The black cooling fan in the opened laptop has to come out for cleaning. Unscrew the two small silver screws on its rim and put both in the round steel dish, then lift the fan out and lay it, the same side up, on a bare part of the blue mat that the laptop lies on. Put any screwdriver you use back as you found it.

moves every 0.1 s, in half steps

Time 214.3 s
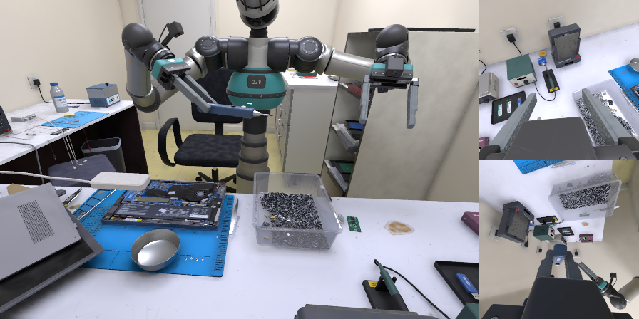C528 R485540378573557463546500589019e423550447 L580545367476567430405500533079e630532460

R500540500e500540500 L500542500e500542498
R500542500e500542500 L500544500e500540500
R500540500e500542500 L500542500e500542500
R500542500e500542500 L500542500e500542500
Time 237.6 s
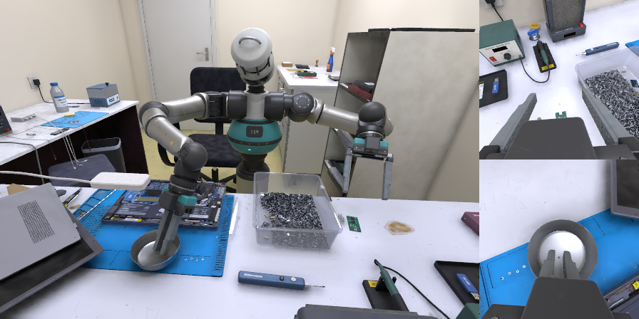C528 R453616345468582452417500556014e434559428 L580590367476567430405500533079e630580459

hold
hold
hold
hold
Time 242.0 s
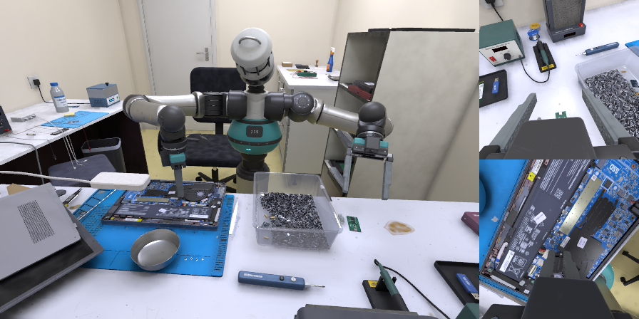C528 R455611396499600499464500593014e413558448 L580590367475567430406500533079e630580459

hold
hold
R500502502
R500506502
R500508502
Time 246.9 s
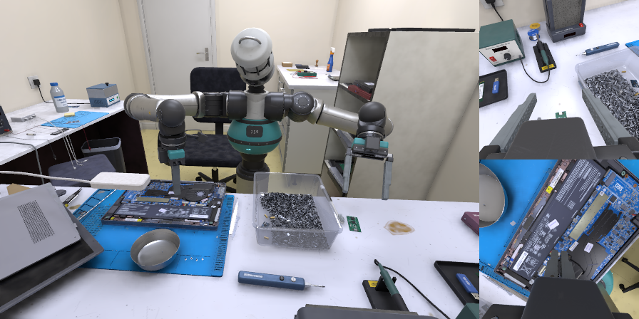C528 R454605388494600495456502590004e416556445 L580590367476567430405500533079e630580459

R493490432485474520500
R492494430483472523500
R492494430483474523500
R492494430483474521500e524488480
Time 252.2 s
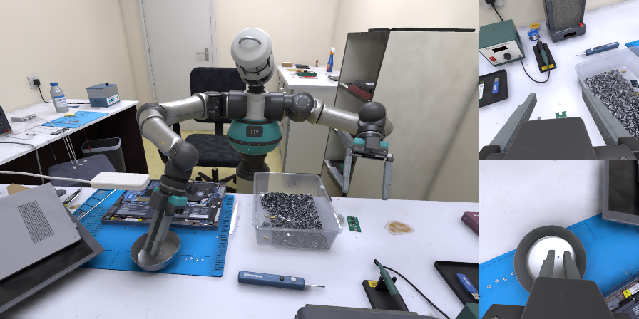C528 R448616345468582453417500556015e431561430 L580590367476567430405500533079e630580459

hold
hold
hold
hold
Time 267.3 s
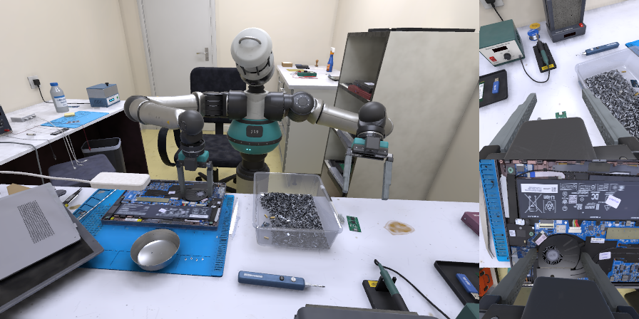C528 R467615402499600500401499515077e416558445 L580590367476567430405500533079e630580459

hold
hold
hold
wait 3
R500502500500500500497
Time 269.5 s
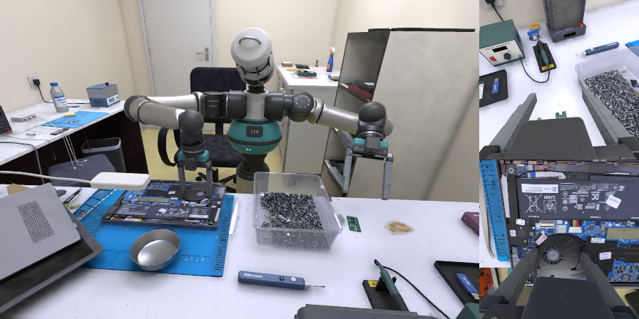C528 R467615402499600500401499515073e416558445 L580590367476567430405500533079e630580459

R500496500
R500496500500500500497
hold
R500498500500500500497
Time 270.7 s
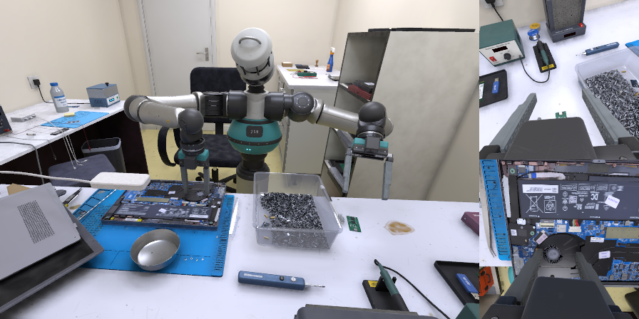C528 R467614402499600500401499515056e416558445 L580590367476567430405500533079e630580459

hold
R500500500500500500497
hold
R500500500500500500497
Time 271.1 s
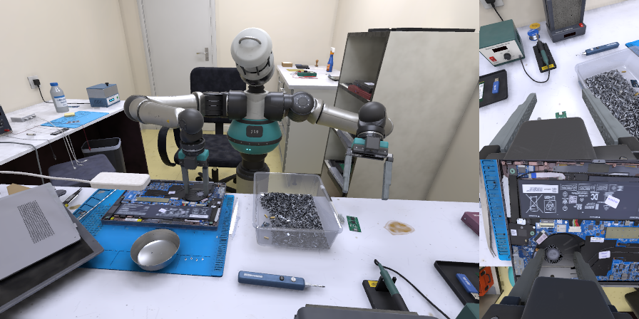C528 R467614402499600500401499515050e416558445 L580590367476567430405500533079e630580459

hold
R500500500500500500497
hold
R500500500500500500497
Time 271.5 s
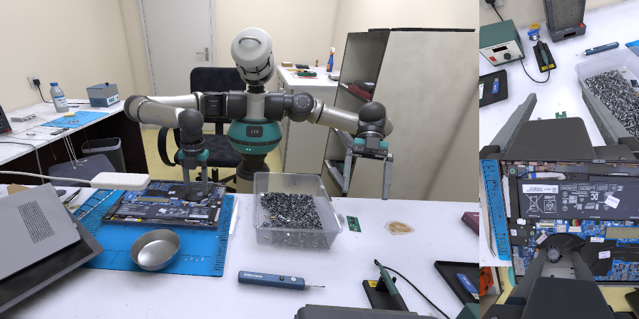C528 R467614402499600500401499515044e416558445 L580590367476567430405500533079e630580459

hold
R500500500500500500497
hold
R500500500500500500497
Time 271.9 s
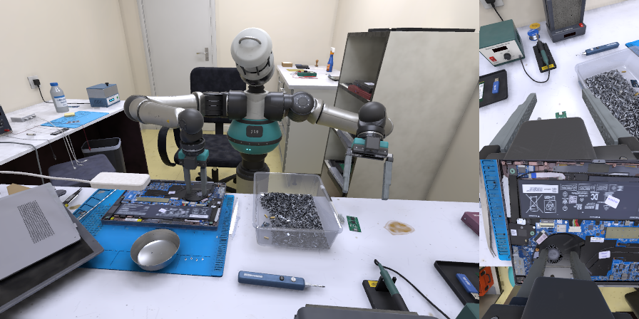C528 R467614402499600500401499515038e416558445 L580590367476567430405500533079e630580459

hold
R500500500500500500497
hold
R500500500500500500497
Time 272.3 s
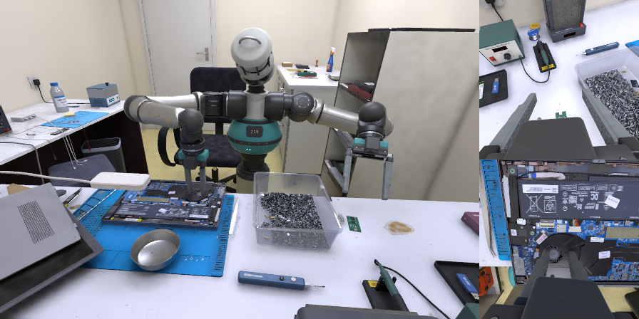C528 R467614402499600500401499515032e416558445 L580590367476567430405500533079e630580459

hold
R500500500500500500497
hold
R500500500500500500497
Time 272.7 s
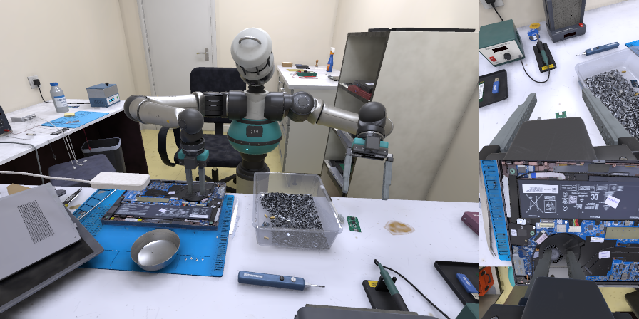C528 R467614402499600500401499515026e416558445 L580590367476567430405500533079e630580459

hold
R500500500500500500497
hold
R500500500500500500497
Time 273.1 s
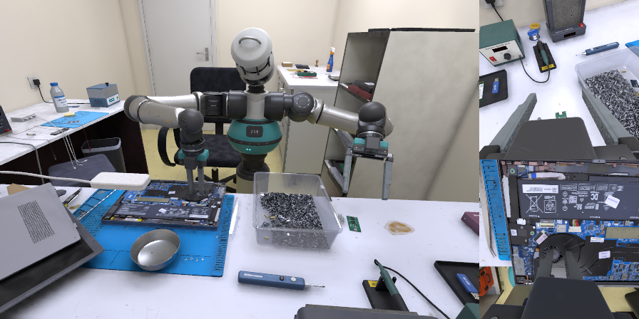C528 R467614402499600500401499515020e416558445 L580590367476567430405500533079e630580459

hold
R500500500500500500497
hold
R500500500500500500497
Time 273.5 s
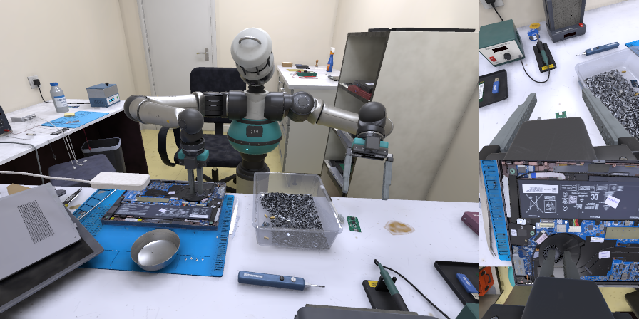C528 R467614402499600500401499515014e416558445 L580590367476567430405500533079e630580459

hold
R500500500500500500497
hold
R500500500500500500540
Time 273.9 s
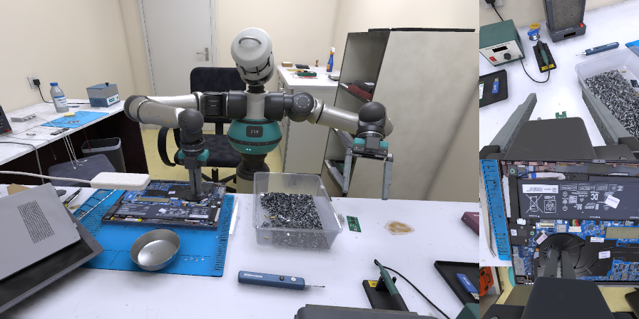C528 R467614402499600500401499515005e416558445 L580590367476567430405500533079e630580459

R500498498498494500540
R501494496494488500540
R500494494489482499540
R502498491485476498540
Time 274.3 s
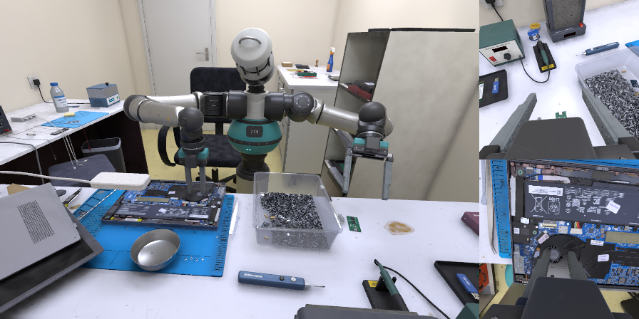C528 R467613401500600495400500507034e415558446 L580590367475567430405500533079e630580459

R502500491483472498540
R502500491483470498534
R502500491485470498500
R502500491485472498517
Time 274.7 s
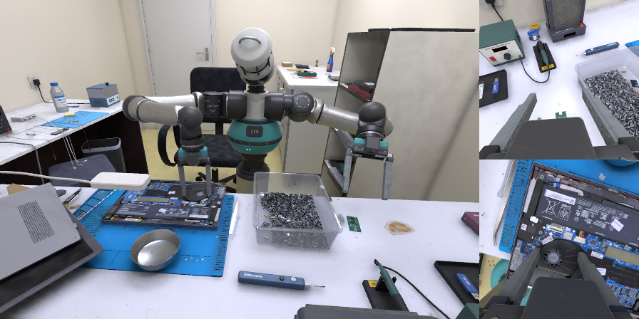C528 R468613399503599485401501487065e412559450 L580590367475567430406500533079e630580459

R502500491487478499500
R500500494489484499500
R501500498494490500500
R500500500
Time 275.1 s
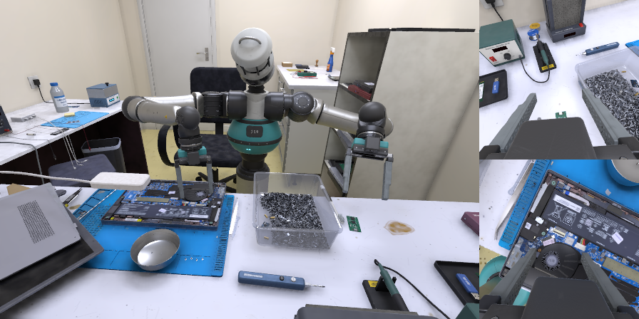C528 R468613398507597477404500472078e410560452 L580590367475567430405500533079e630580459

hold
hold
hold
R500502500
R500504500
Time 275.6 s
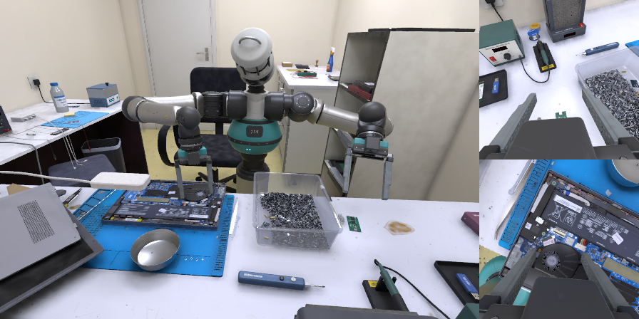C528 R468613398507597477404500472078e410560452 L580590367476567430405500533079e630580459

R500504500
R500504500
hold
R500502500
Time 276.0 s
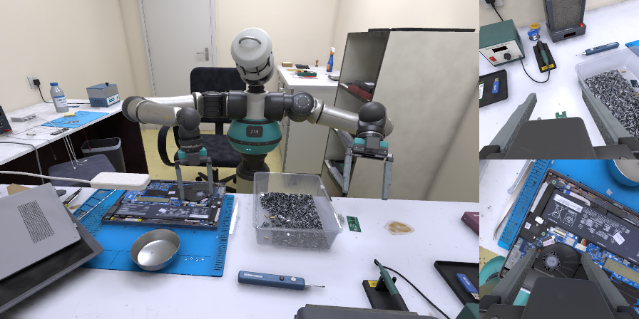C528 R468614398507597477404500472078e410560452 L580590367476567430405500533079e630580459

R500502500
R500504500
hold
R500502500
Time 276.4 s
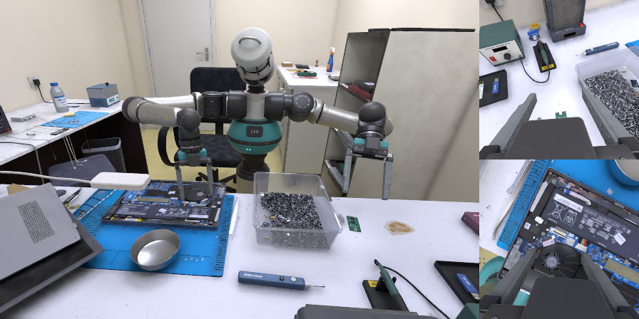C528 R468615398507597477404500472078e410561452 L580590367476567430405500533079e630580459

R500502500
R500504500
R500504500
R500500500
hold
hold
hold
hold
hold
hold
R500502500
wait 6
R500502500500500500497
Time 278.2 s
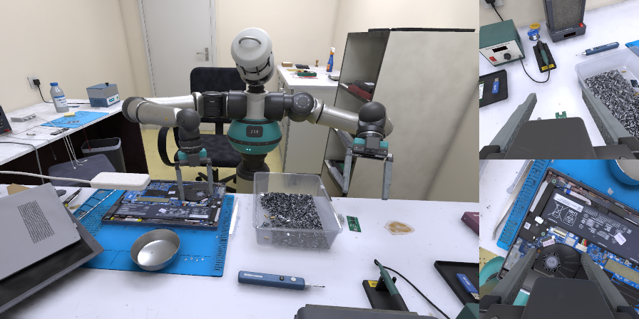C528 R468615398507597477404500472078e410561452 L580590367476567430405500533079e630580459

hold
hold
R500502498500500500497
hold
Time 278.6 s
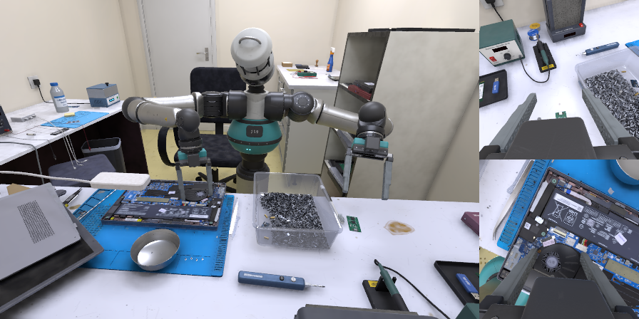C528 R468615398508597477404501472074e410561452 L580590367476567430405500533079e630580459

hold
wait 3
R500500500
hold
hold
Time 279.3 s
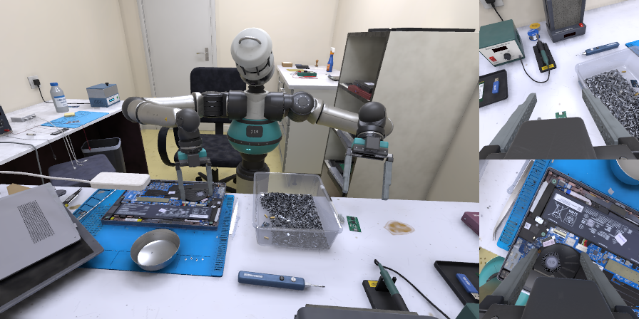C528 R468615398508597477404501472074e410561452 L580590367476567430405500533079e630580459

R500498500
hold
hold
R500500500500500502497
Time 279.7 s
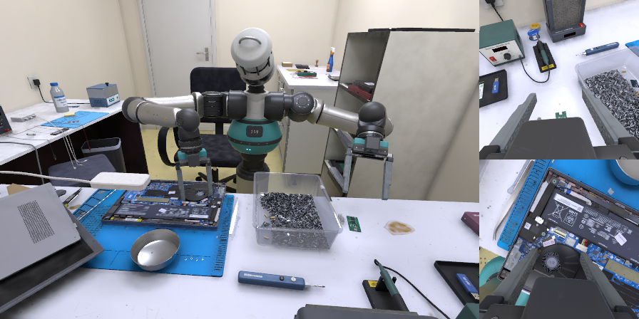C528 R468615398508597477404501471074e410561452 L580590367476567430405500533079e630580459

hold
hold
hold
hold
hold
hold
R500498500
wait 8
R500498500
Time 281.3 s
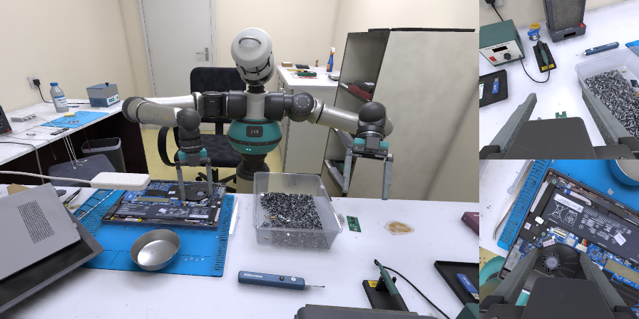C528 R468615398507597477404500471074e410561452 L580590367476567430405500533079e630580459

hold
R500498500
R500498500
hold
R500498500
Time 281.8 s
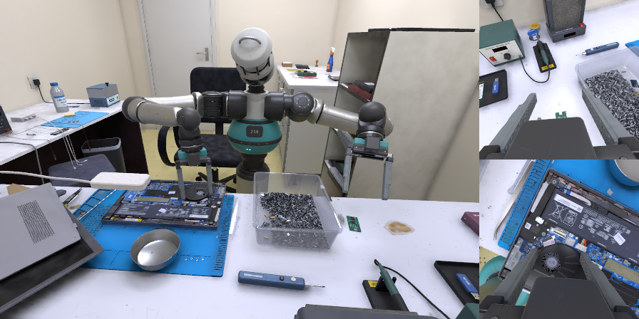C528 R468614398507597477404500471074e410561452 L580590367476567430405500533079e630580459

R500498500
R500498500
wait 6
R500498500
R500496500
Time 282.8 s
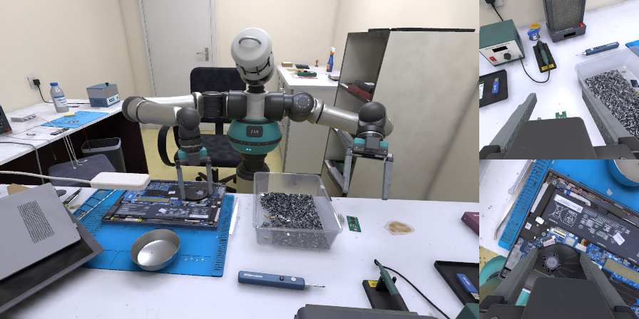C528 R468614398507597477404500471074e410560452 L580590367476567430405500533079e630580459

R500496500
R500496500
R500494500
R500494500
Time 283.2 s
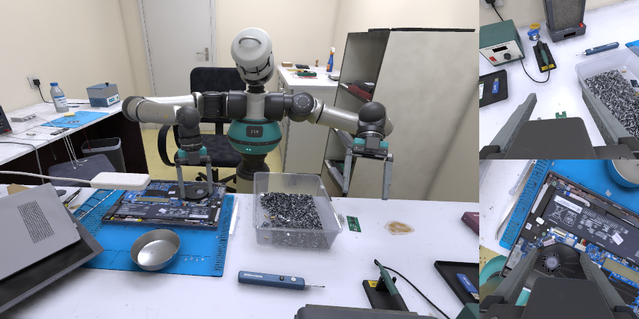C528 R468613398507597477404500471074e410560452 L580590367476567430405500533079e630580459

R500494500
R500492500
R500492500
R500492500
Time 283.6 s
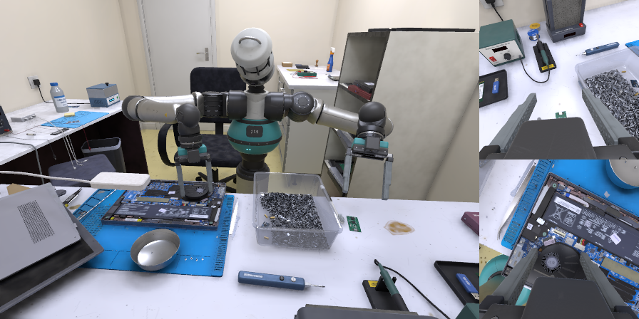C528 R468611398507597477404500471074e410560452 L580590367476567430405500533079e630580459

R500490500
R500490500
hold
hold
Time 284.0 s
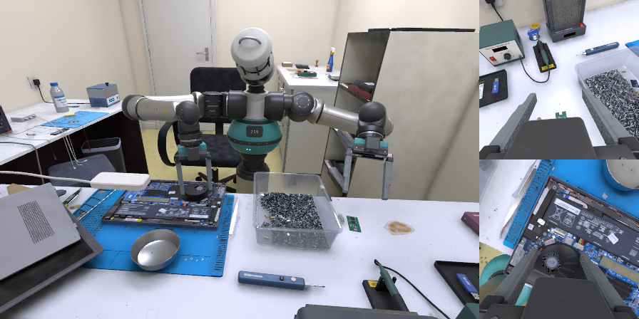C528 R468609398507597477404500471074e411559452 L580590367476567430405500533079e630580459

hold
R500500492500506500500
R502500483500512500500
R504500474500516500500
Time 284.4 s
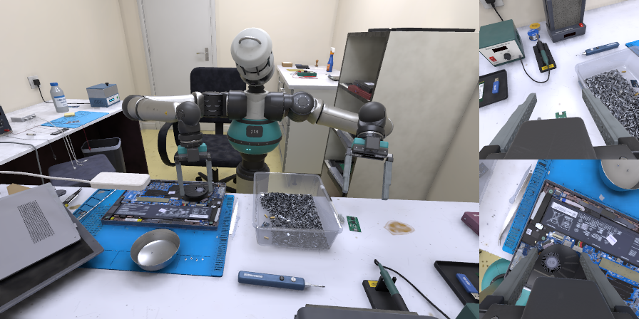C528 R468609395506597477403500477074e411559451 L580590367476567430405500533079e630580459

R504500466500522500500
R504500460500526500500
R506498457500528500500
R505498455498530500500
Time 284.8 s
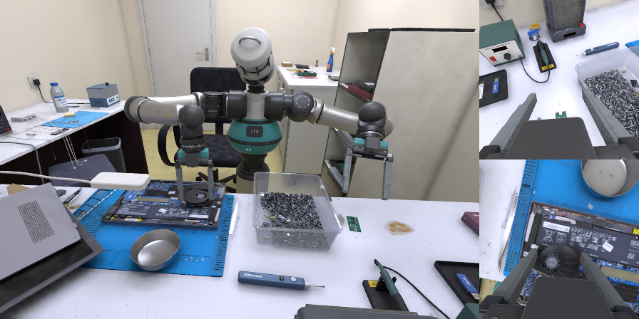C528 R469609388502597476400500494074e416558444 L580590367476567430405500533079e630580459

R505498453498530500500
R505500453500530500500
R507500455500530500500
R507498455500530500500e535490468
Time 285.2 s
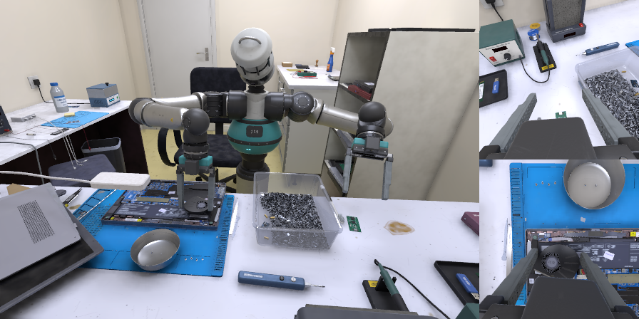C528 R471609376495597477402500520074e423558437 L580590367476567430405500533079e630580459

R507498453500530500500e539490467
R508498449498530500500e543494466
R509500446498530500500e547498465
R509500446498526500500e549496467
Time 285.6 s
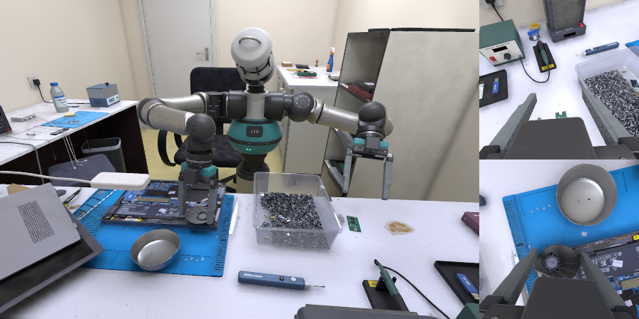C528 R472609366491597478408500539074e433556429 L580590367476567430405500533079e630580459

R509502448500524500500
R510502450500522500500
R509502456498518500500
R508504465498514500500
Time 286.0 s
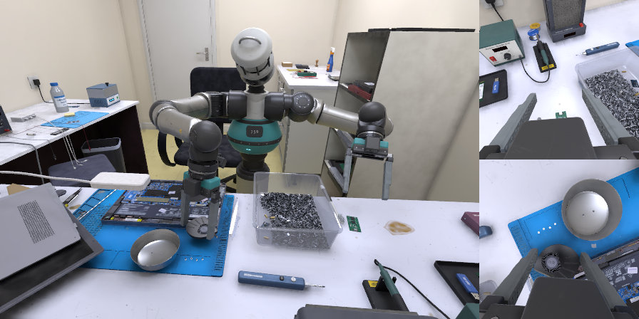C528 R474609355487597480417500555074e444556423 L580590367476567430405500533079e630580459

R506506474498508500500
R503510481
R502510485500500500500
R502506491500500500500
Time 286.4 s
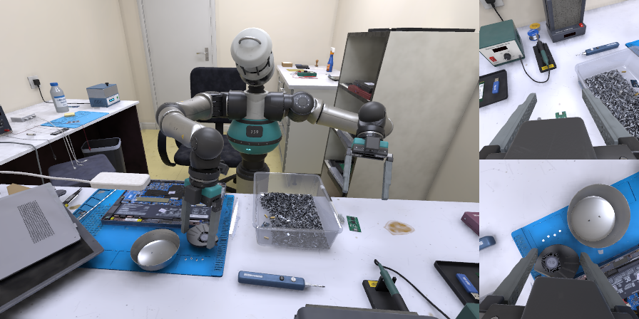C528 R475611351486597480418500557074e449558421 L580590367476567430405500533079e630580459

hold
R500500500
hold
R502500500500502500500
R505502497500508500500
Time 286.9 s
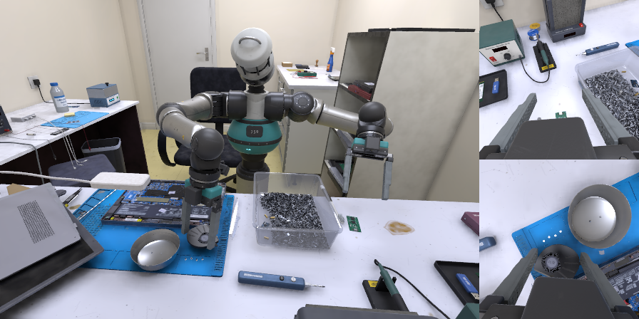C528 R475611351486597480418500558074e450558421 L580590367476567430405500533079e630580459

R509506494500516500500
R509508496500516500500
R505508497500512500500
R501508498500508500500
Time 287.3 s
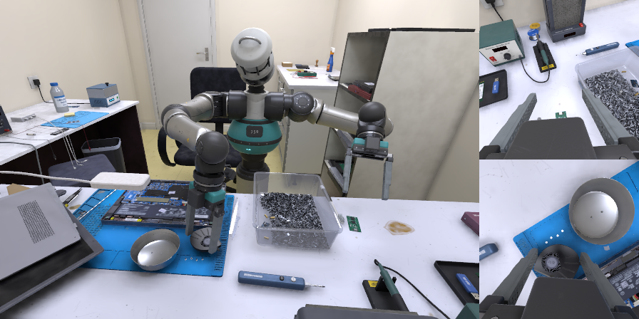C528 R477613349484597482425500566074e454559419 L580590367476567430405500533079e630580459

R500510500
hold
R500502500
hold
hold
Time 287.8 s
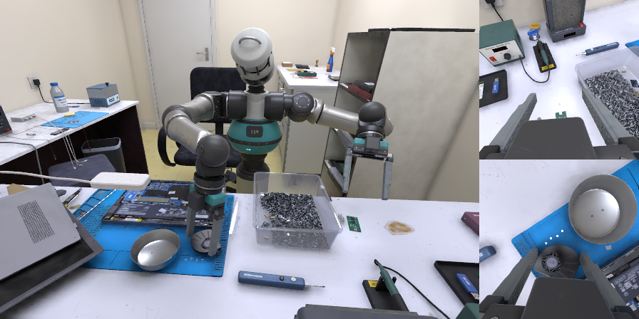C528 R477614349484597482426500567074e454559419 L580590367476567430405500533079e630580459

R500502500
R502504500
R500506500
R500506500
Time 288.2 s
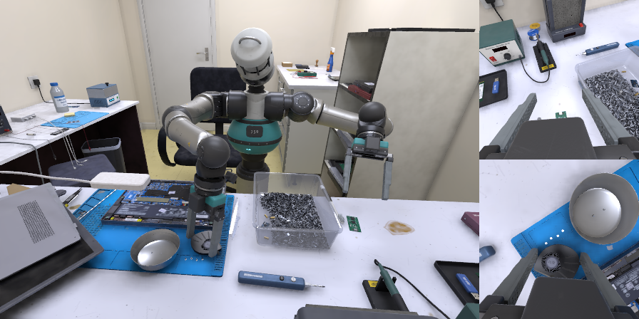C528 R477615349484597482426500567074e454560419 L580590367476567430405500533079e630580459

R500504500
R500504500
hold
R500502500
R500502500
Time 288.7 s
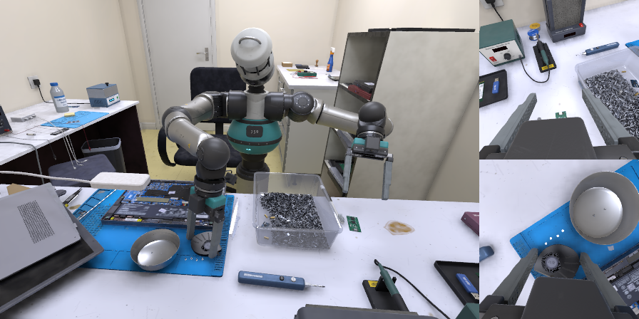C528 R477616349484597482426500567074e454560419 L580590367476567430405500533079e630580459

R500504500
R500506500
R500500500
hold
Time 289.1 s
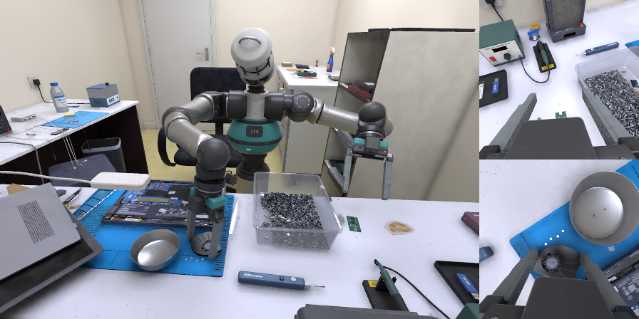C528 R477616349484597481426501567074e454561419 L580590367476567430405500533079e630580459

hold
hold
R500498500500500500497
hold
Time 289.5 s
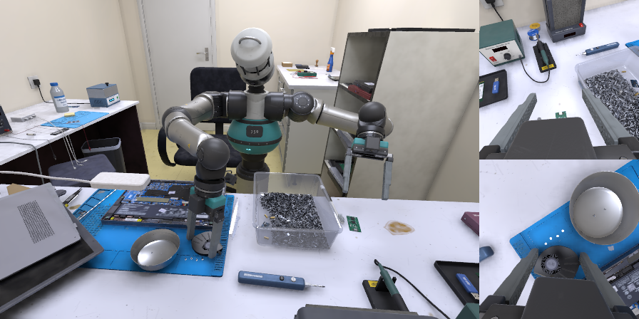C528 R477616349484597482426500567071e454560419 L580590367476567430405500533079e630580459

R500500500500500500509
hold
hold
hold
R500498500
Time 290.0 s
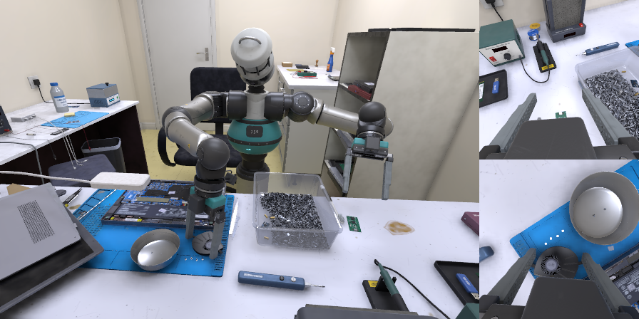C528 R477616349484597482426500567080e454560419 L580590367476567430405500533079e630580459

R500492500
R500484500
R500482500
R501480504
